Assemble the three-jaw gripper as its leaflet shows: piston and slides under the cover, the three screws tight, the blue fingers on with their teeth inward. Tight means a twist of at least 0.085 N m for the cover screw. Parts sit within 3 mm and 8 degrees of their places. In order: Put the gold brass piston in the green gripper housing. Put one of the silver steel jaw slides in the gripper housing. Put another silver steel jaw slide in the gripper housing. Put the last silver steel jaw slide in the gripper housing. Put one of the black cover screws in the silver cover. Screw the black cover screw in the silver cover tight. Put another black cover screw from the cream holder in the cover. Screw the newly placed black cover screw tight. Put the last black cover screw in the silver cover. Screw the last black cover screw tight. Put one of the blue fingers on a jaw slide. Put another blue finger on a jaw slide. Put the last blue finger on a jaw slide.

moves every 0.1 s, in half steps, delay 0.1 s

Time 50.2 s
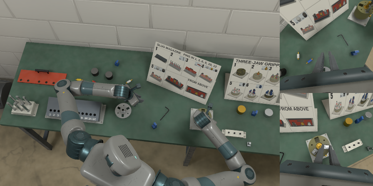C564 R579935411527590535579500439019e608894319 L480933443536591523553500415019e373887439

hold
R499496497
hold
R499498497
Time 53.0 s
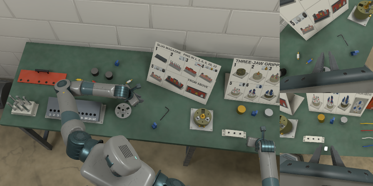C564 R640933377509591541598500479036e619864266 L480933443536591523553500415019e373887439

R501598498
R502592501
R498574499
R498556499
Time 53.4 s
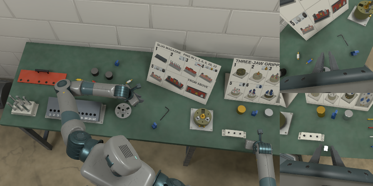C564 R641950377508591541598500481036e618871268 L480933443536591523553500415019e373887439

R498530499
hold
R498500499
hold
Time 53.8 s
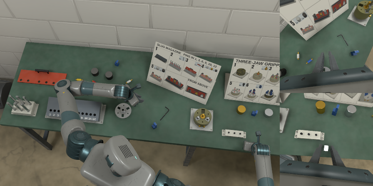C564 R641955378508591541598500481036e618873269 L480933443536591523553500415019e373887439

hold
R496496499501500498464
hold
hold
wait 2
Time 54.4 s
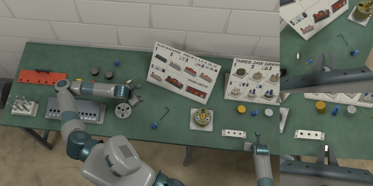C564 R640955377508591541598499481011e618873269 L480933443536591523553500415019e373887439

hold
R500468500
R496438501
R481410512500498500500
R456406527
R431420550e508498537
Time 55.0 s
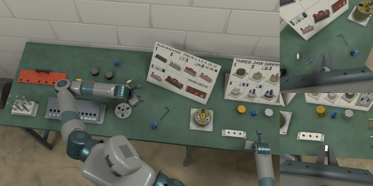C564 R639944379508591541598499481011e619869268 L480933443536591523553500415019e373887439

R411440566500498500500
R397458576500496500500
R392468576
R390470577501496503500
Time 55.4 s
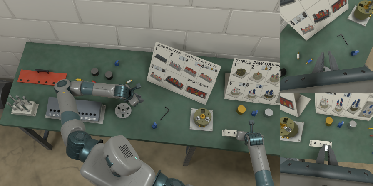C564 R624934390508591541599499483011e620873279 L480933443536591523553500415019e373887439

R392470576
R392470578502496501500
R392470578
R392470578
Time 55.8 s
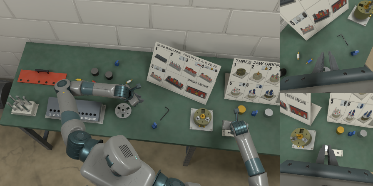C564 R605929404506591542599500485011e618880296 L480933443536591523553500415019e373887439

R392470578500498500500
R392474578500496500500e472520620
R393482574
R413510560502496501500
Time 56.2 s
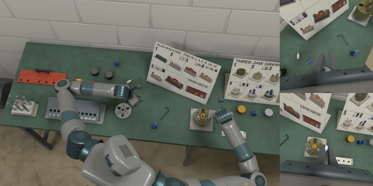C564 R585925419506591542599500486011e614884318 L480933443536591523553500415019e373887439

R434538542
R464552523
R484546509
R496530499
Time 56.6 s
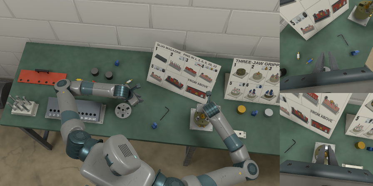C564 R575931427505591542599500488011e609890324 L480933444536591522553500415019e373887439

R501516496
R499508497
R499504497
hold
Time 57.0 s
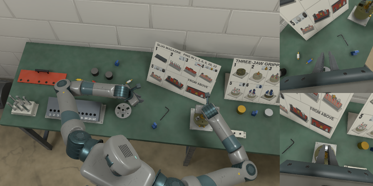C564 R575935427505590542599501488011e609891324 L480933443536591523553500415019e373887439

hold
hold
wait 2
R501502498
R501506498498502499500
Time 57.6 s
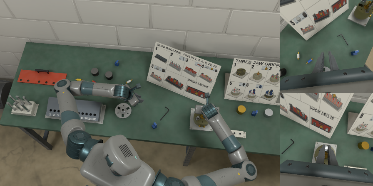C564 R575935427505590542599501488011e609891324 L480933443536591523553500415019e373887439

R501508498
R498508499
R499508497
R499510497
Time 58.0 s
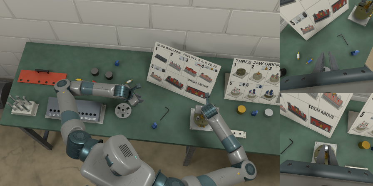C564 R575937427505591541599500487011e608892324 L480933443536591523553500415019e373887439

R499510497
R499510497
R499512497
R499512497
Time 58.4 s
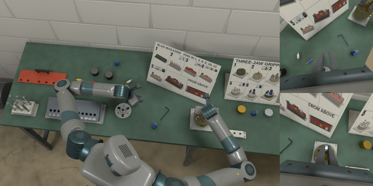C564 R575939427505591541599500487011e608893323 L480933443536591523553500415019e373887439

R499512497
R499510497
R499508497
hold
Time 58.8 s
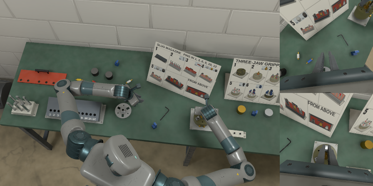C564 R575942427505591542599500487011e607894323 L480933443536591523553500415019e373887439

hold
R499500497500500500514
R499500497500500500508
hold
hold
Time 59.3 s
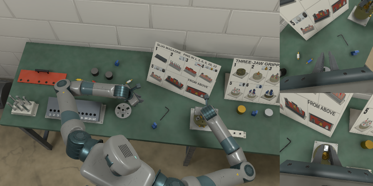C564 R575942427505591542599500487019e607894323 L480933443536591523553500415019e373887439

R499492496
R499478491
R498462482
R496446475
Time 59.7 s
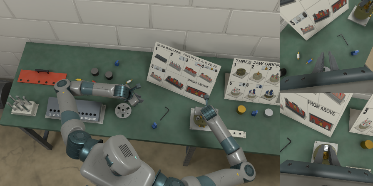C564 R575940426505591542599500487019e608893322 L480933443536591522553500415019e373887439

R494448475
R496464482
hold
hold
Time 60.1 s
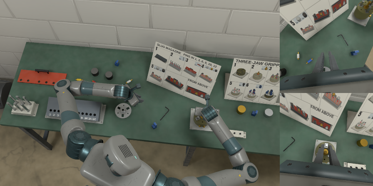C564 R574932422505591542599500487019e610890321 L480933443536591523553500415019e373887439

hold
hold
R472498501500496500531 L475498510
R441498505501492498500 L451498523
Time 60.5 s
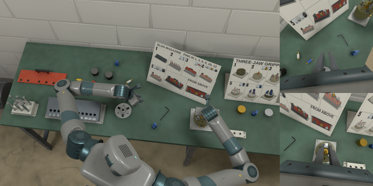C564 R574932422505591542599500487023e610890322 L480933444536591522553500415019e372887439

R406500509501488498500 L421498538
R386500510500486500500 L405498547
R375500511500484500500 L392498553e396444459
R371500511500482500500e455520573 L389498556e395438454
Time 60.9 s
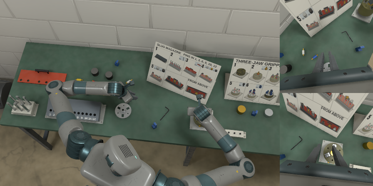C564 R558933424503591542600500494050e604894331 L466933451536591523553500415019e355880433

R371502511500482500500e449518577 L389496556e403436451
R373502512500482500500 L391496557
R371500511502482501500 L391496555
R371500511502484501500 L389498554
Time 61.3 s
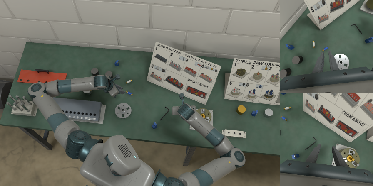C564 R535933427498591542600499505050e594898345 L446933461536591522553500415019e338868424

R371500509500484500500 L389498554
R373500510500482500500 L391498555
R373502510499482502500 L399496551
R373502510501482503500 L409496546
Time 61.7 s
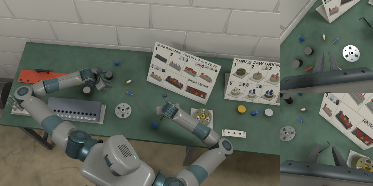C564 R511933429494591542599499516050e581901358 L426934471536591522553500415019e328859415

R373502510502482501500 L428496536
R373500510502482501500 L446496525
R371500509500482500500 L469496515
R371500509500484500500
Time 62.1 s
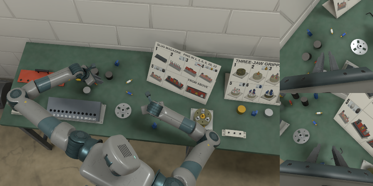C564 R488934432489590541596499527050e565902370 L414933478536591522553500415019e324855411

R371500509502484501500 L496498499
R374500508501482503500
R383498507501484503500
R396498505502486501500
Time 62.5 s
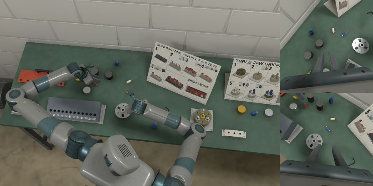C564 R465935434485591540593499537050e548902378 L413933479536591522553500415019e324855411

R415498506502488501500
R437498503502490501500
R464498500
hold
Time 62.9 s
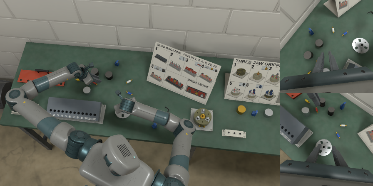C564 R451935435482590539590499543050e538901382 L413933479536591522553500415019e324855411

hold
R501498498
hold
R501498498
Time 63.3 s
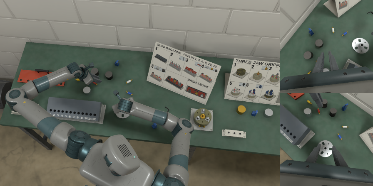C564 R450935435482590539590499543050e538901382 L413933479536591522553500415019e324855411

hold
R503498497 L503496497
R504498495 L504496495
hold
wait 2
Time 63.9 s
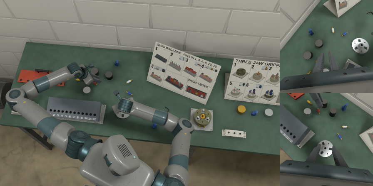C564 R450935435482590539590499543050e538901382 L413933478536591522553500415019e324855411

R497536501
R497572503497500501500
R497596503
R497592501
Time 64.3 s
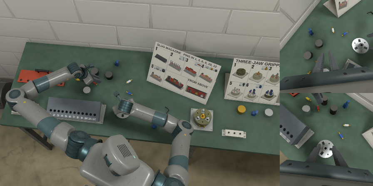C564 R449945436482591538590500543050e538905379 L413933478536591522553500415019e324855411

R498576499
R499556497
R501530498
hold
